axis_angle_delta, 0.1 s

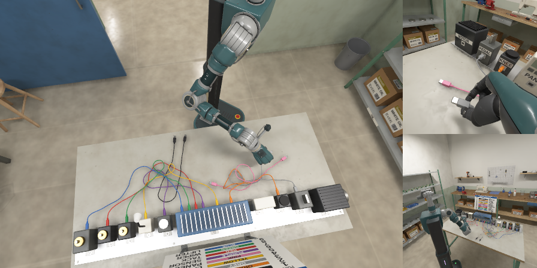R 419 -355 67, 19 40 -90, 90 -43 0, 4, tips 16 33 125, 16 59 126, 7 45 63, -10 43 56, -22 42 51. Base. Camera 277 -820 1142, -19 34 -92, 86 51 1

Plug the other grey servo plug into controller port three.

position: -0.6 -0.4 0.5; rotation: 0.02 0.00 -1.00 9.7; gripper: 0.0; thumb: 0.2 1.3 -0.4; index: 0.2 -1.2 -0.4; ring: 0.0 0.0 0.0; little: 0.0 0.0 0.0
base: 0.0 0.0 0.0
